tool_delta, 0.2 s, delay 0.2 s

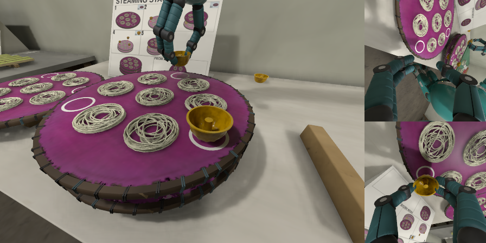R -5 59 327, -15 98 15, -70 0 -71, 38, tips 0 -28 145, 12 27 147, -12 27 147. L -542 41 208, 69 70 15, 69 -71 15, 45, tips 0 31 146, 12 -30 147, -12 -30 147. Base. Head 0 38. Camera 973, 0 62 79, 100 0 0

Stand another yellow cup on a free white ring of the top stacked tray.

R505500520500500500485t500502500i500498499m500498500 L500500500500500500501t500500500i500500500m500500500
